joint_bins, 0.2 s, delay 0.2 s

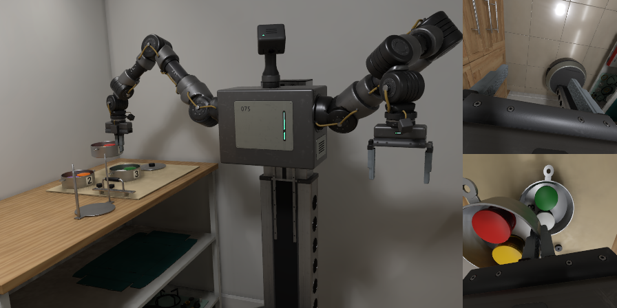R joints 21 139 -94 100 -21 33 63, 3 -755 998, 1 -5 -100, -18 98 -5, 5. L joints -26 132 25 105 -71 33 130, 451 475 1083, 0 0 -100, 0 -100 0, 110. Torso joints 694. Base. Camera 1528 587 1368, -87 -45 -21, -45 89 -4

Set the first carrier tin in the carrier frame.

119 137 156 146 121 124 152 0 128 128 128 127 128 128 128 255 128 128 128 128
